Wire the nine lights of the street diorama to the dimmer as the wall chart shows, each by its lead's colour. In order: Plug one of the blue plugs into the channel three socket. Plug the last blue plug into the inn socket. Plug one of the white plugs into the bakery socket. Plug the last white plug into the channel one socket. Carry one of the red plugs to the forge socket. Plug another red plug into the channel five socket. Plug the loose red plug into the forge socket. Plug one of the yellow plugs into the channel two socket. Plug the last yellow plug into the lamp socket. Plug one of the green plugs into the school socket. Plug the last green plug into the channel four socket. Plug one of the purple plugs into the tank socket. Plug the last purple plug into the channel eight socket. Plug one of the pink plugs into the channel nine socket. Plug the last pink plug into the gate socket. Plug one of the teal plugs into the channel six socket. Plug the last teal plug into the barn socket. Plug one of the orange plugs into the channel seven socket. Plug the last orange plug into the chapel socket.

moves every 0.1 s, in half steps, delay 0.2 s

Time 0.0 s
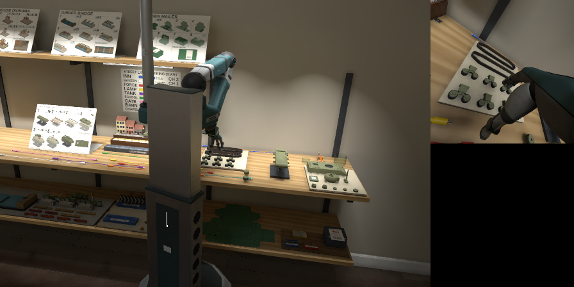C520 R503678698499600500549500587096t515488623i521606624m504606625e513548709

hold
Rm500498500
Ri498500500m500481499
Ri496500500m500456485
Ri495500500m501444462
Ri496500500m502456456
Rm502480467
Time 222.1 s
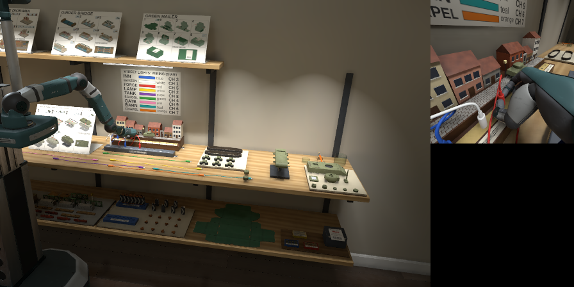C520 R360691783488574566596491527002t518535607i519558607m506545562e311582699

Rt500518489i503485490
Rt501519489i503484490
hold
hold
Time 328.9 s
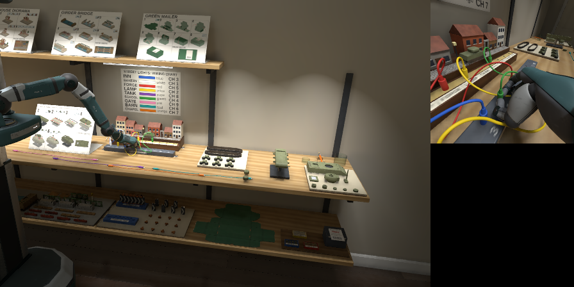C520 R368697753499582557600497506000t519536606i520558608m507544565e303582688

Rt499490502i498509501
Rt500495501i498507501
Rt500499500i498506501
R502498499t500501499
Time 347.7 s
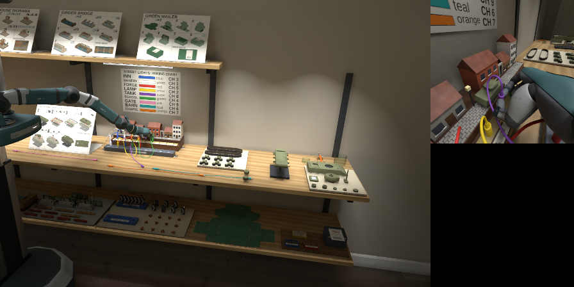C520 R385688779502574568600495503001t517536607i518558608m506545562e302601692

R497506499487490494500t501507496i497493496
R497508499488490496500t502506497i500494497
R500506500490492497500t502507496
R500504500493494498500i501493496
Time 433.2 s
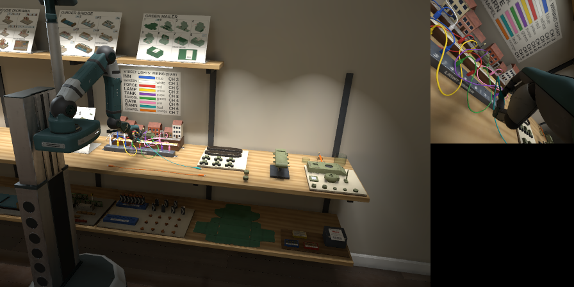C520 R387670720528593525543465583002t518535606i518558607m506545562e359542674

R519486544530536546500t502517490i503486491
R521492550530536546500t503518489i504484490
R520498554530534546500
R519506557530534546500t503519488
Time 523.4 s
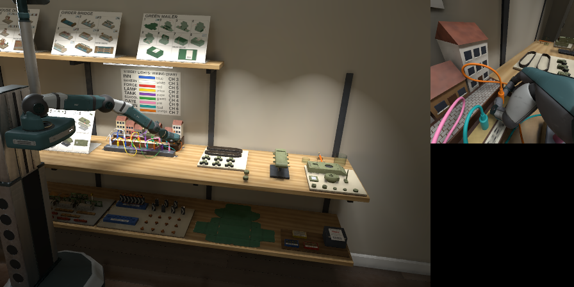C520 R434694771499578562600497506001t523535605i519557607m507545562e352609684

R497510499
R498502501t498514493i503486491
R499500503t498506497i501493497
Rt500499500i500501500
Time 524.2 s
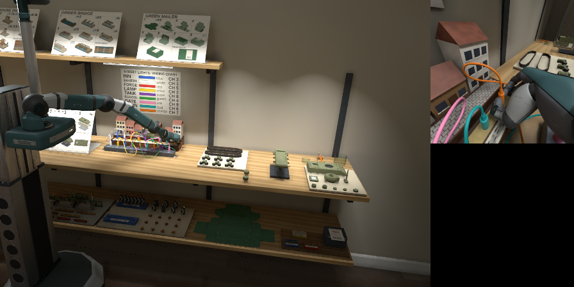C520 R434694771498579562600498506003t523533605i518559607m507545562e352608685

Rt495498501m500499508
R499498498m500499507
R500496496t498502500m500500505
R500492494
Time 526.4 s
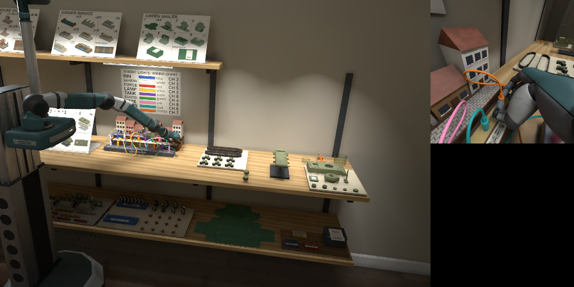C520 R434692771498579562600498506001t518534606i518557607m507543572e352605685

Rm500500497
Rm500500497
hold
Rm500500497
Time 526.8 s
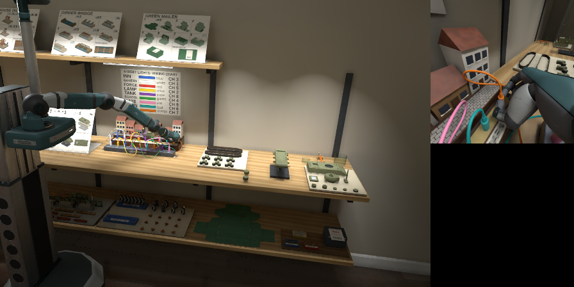C520 R434692771498579562600498506001t517534606i518557608m507543567e352605685

R500496500
R500490500
R500486500m500501498
R500480500
R500476500
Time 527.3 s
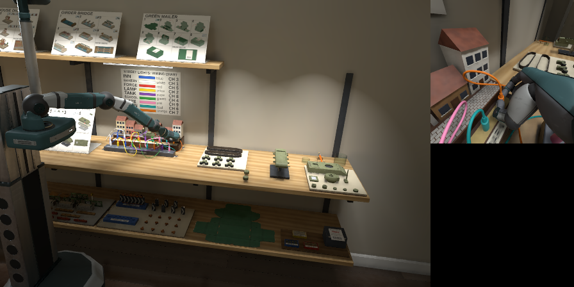C520 R434692771498579561600498506001t517534607i518557609m507543565e352604685

R499482498i504483488m500501499
R499494498
hold
hold
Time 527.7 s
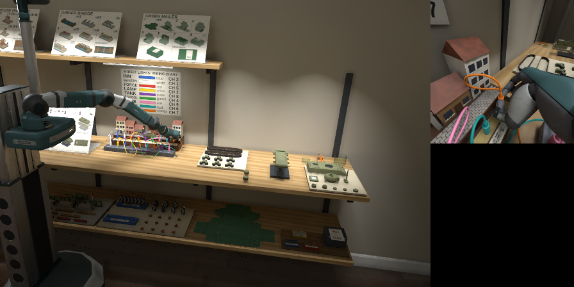C520 R434687771498579562600498506001t517534607i518557608m507545563e352600685

R499496498
R500492500t503515491i504485490
R500492500t502514492i503486491
Rt502512493i503487492
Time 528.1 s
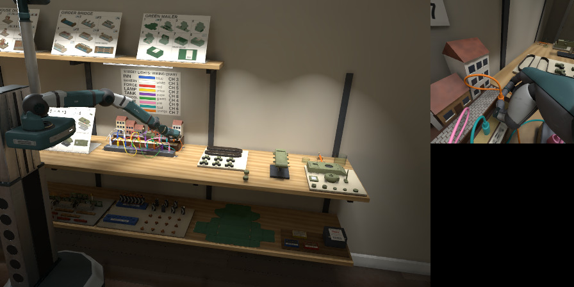C520 R434687771498579562600498506001t517534607i518557608m507545563e352599685

Ri503488492
Rt501511494i502489493
R500502500
R501512497506504500500t501510494
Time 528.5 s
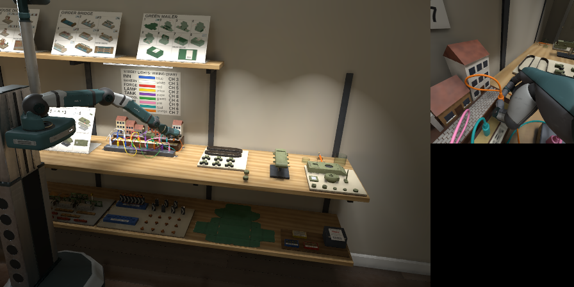C520 R434686771498579562600498506002t518534607i518557608m507545563e352599685

R502522495511508500500i502490494
R501518485509508501500
R502506478
R510498486
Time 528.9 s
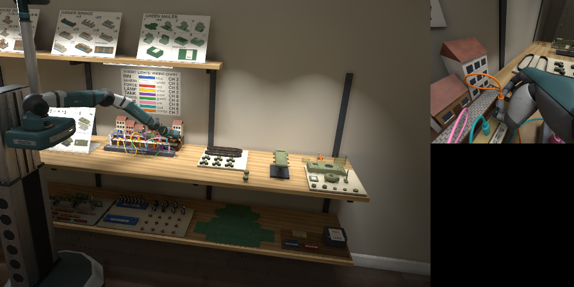C520 R434689770500576565600498503002t518534607i518557608m507545563e352601684

R515500501500502500500
R516502513
R511500519500500500500
R501500521500498500500
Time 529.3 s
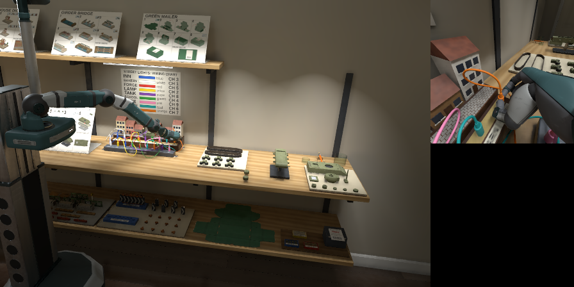C520 R437690769501575566600498501002t518534607i518557608m507545563e353603684

R492498520
R486500514500496500500
R482498509
R482498498
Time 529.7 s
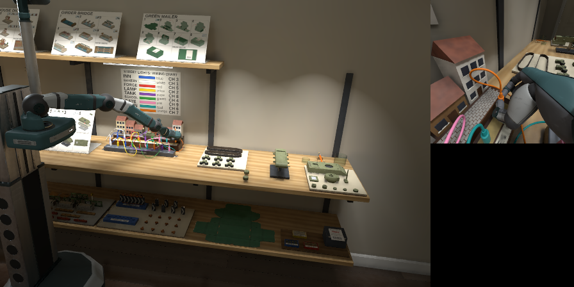C520 R436690773500575566600498503002t518534607i518557608m507545563e352607685

R484498491
R484500487
R486500484
R495500481
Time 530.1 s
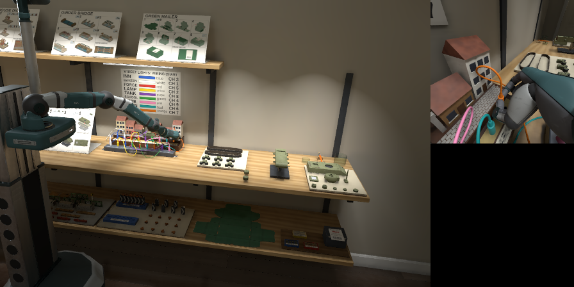C520 R433689772499575566600498503002t518534607i518557608m507545563e351601685

R505500479500502500500
R513500484500502500500
R516500492500502500500
R512500508
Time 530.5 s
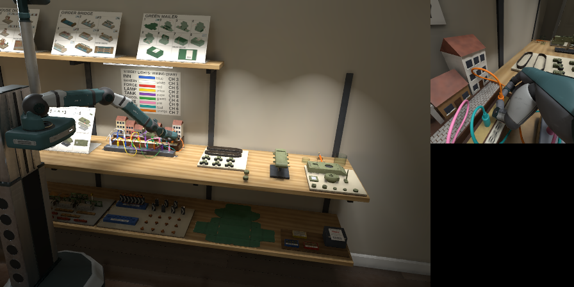C520 R432689768500575566600498502002t518534607i518557608m507545563e352598684

R505498519500498500500
R499500515
hold
hold
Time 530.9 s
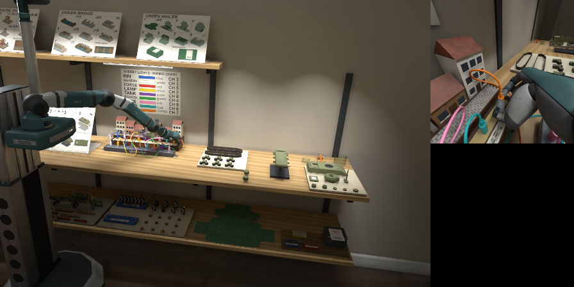C520 R434690770500575566600498502002t518534607i518557608m507545563e352602685

hold
R501498502497498499500t501509495i502491494
R501498502495496498500t501508496
R500498500494494496500i502491495
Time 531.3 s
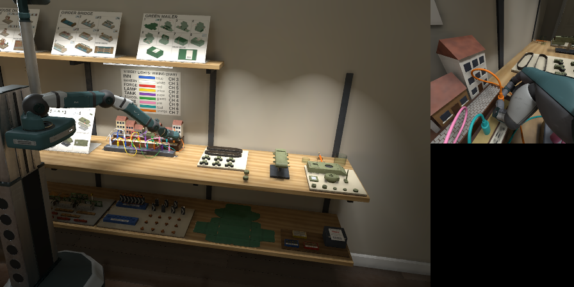C520 R434689771500576565600498503002t518534607i518557608m507545563e352602685

R500498500494494496500
Rt500508496i501492495
Ri501492495
hold
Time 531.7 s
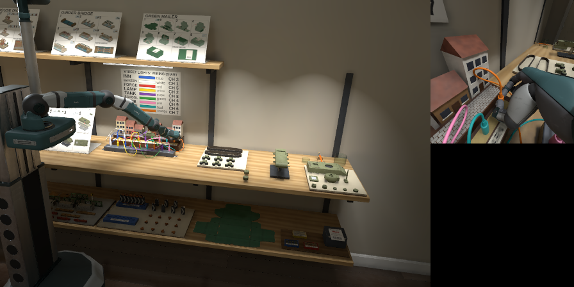C520 R434689771500578562600495506002t518534607i519556608m507545563e352602685

hold
R497502499
R497506499
R499508498
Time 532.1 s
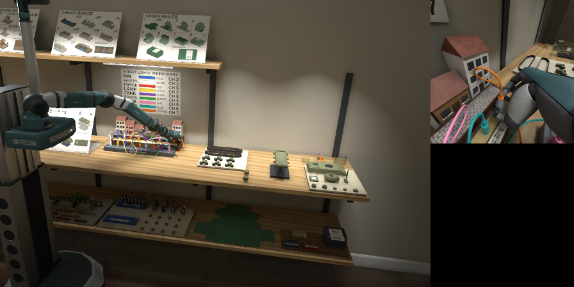C520 R434689771500578562600495506002t518534607i518556608m507545563e352602685

R500510500
hold
hold
hold
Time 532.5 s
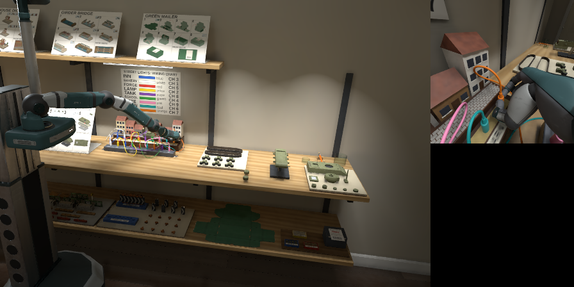C520 R434691771500578563600495506002t518534607i518557608m507545563e352603685

R499504498t501512493i503488493
Rt502517490i504484489
R499506498t502518489
R499510498t502519489i504482488
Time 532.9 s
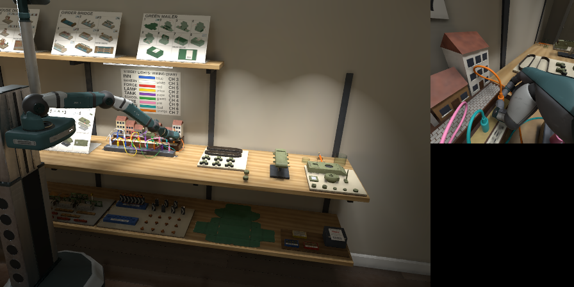C520 R434691771500578563600495506002t518534607i518557608m507545563e352603685

R499512498
R499514498
R500516500
R499516498
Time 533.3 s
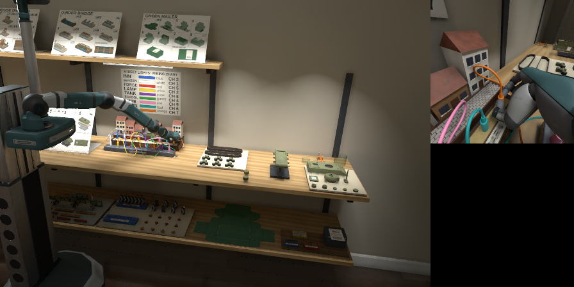C520 R434691771500578563600495506002t519534607i519556608m507545563e352604685

R499518498
R499518498
R499520498
R500522500
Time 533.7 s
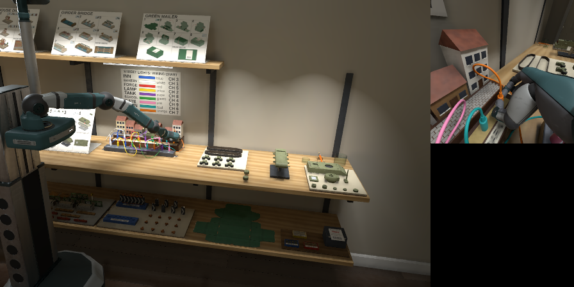C520 R434692770500578563600495506002t519534607i519556608m507545563e352605684

R500524500
R499524498
hold
hold
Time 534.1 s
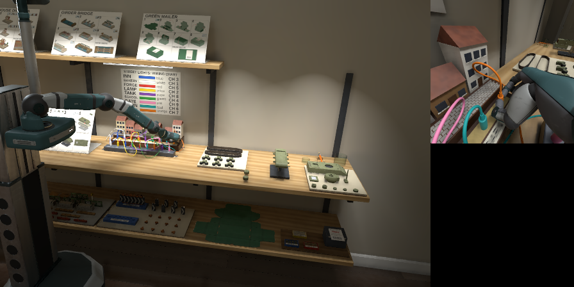C520 R434693770500578563600495506002t520534606i519556608m507545563e352606684

R498506501
R499498503t500515492i503486492
R499496503t500505498i501495498
Rt500499500i500501500
Rt501496500i500503499
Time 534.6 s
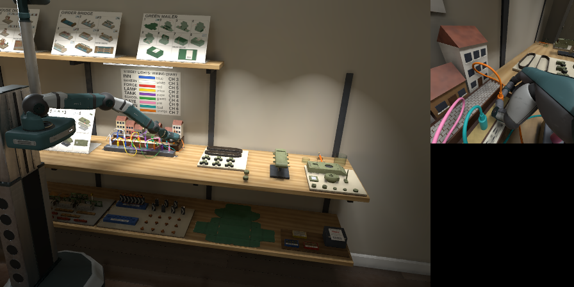C520 R434693770500578562600496506002t519534607i519556608m507545563e352605684

Rt501494500i500505499
Rt499492500i499510500m500499505
Rt498497499i499508500m500500506
Ri499505500m500500506
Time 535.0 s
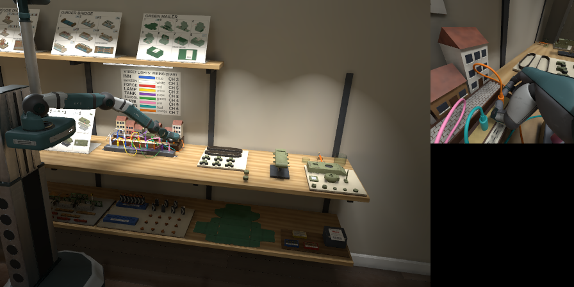C520 R434692771500578562600495506008t520529607i519560607m507545563e352605685

R500498496t499502500m499500506
R501492485500502500500m499499505
R501478474
R502454476500502500500m500500502
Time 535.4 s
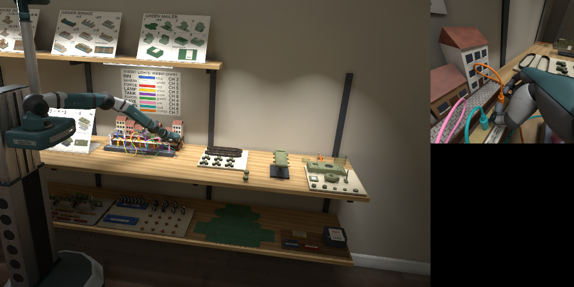C520 R434692770500578562600495506013t518527606i517566607m506544571e352603684

R500430483
R497406491m500500501
R489394489
R470400471
